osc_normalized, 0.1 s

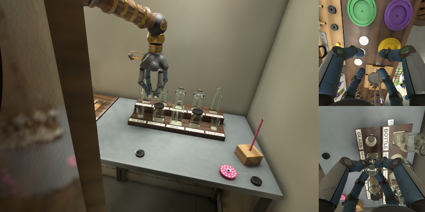R 655 -130 172, -1 0 -100, 55 -83 -1, 25, tips 0 -21 179, 22 0 179, 0 24 179, -23 0 178. L 575 355 167, 0 0 -100, -71 -71 0, 59, tips 0 39 179, 40 0 179, 0 -39 179, -39 0 179. Base. Camera -99 -190 493, 88 3 -47, 7 -99 7

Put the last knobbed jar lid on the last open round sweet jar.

[0.138, -0.063, 0.051, 0.000, 0.000, 0.000, 0.89, 0.000, 0.000, 0.000, 0.000, 0.000, 0.000, 0.000, 0.000, 0.000, 0.000, 0.000, 0.000, 0.000, 0.000, 0.000, 0.000, 0.000, 0.000, 0.40, 0.000, 0.000, 0.000, 0.000, 0.000, 0.000, 0.000, 0.000, 0.000, 0.000, 0.000, 0.000, 0.000, 0.000, 0.000]
